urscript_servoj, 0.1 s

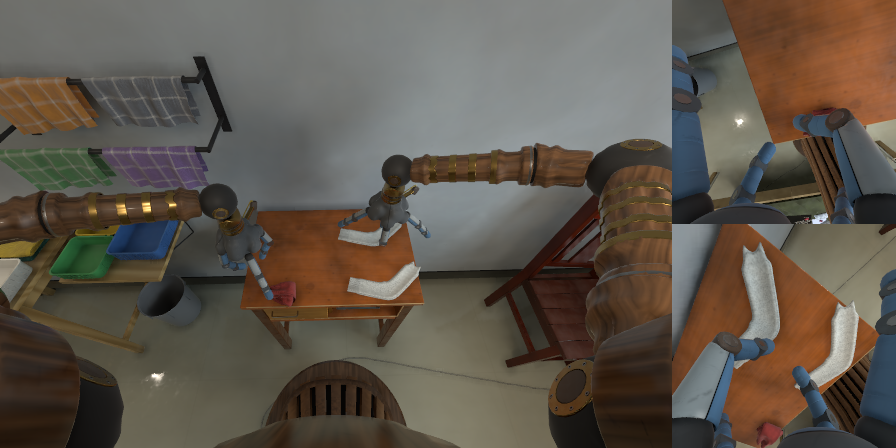R joints 42 84 -114 108 77 -70 -101, 604 -166 108, 0 0 -100, -99 16 0, 44, tips 0 -32 178, 146 0 157, 0 32 179, -146 0 158. L joints 63 83 -116 127 -111 74 11, 491 260 123, 0 0 -100, 53 -85 0, 44, tips 0 32 179, 146 0 157, 0 -32 179, -144 0 160. Torso joints 405. Base. Head 0 54. Camera 102 -8 861, 58 0 -81, 0 -100 0
servoj([0.7247, 1.4733, -1.9823, 1.8876, 1.3373, -1.2257, -1.7553]) # right
rq_move(197) # right
set_thumb([0.000, -0.032, 0.178]) # right
set_index([0.146, 0.000, 0.157]) # right
set_middle([0.000, 0.032, 0.179]) # right
set_ring([-0.146, 0.000, 0.158]) # right
servoj([1.1008, 1.4523, -2.0258, 2.2156, -1.9437, 1.2834, 0.1853]) # left
rq_move(198) # left
set_thumb([0.000, 0.032, 0.179]) # left
set_index([0.146, 0.000, 0.157]) # left
set_middle([0.000, -0.032, 0.179]) # left
set_ring([-0.144, 0.000, 0.160]) # left
set_torso([0.405])
set_base([0.000, 0.000, 0.0000])
set_head([-0.0017, 0.9512])

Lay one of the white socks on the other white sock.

servoj([0.7423, 1.4726, -1.9830, 1.8511, 1.3493, -1.2156, -1.8296]) # right
set_thumb([0.000, -0.033, 0.179]) # right
set_middle([-0.001, 0.032, 0.178]) # right
servoj([1.0189, 1.4078, -1.9983, 2.1806, -1.9525, 1.3199, 0.3444]) # left
set_ring([-0.146, 0.000, 0.157]) # left
set_base([0.000, 0.000, -0.0001])
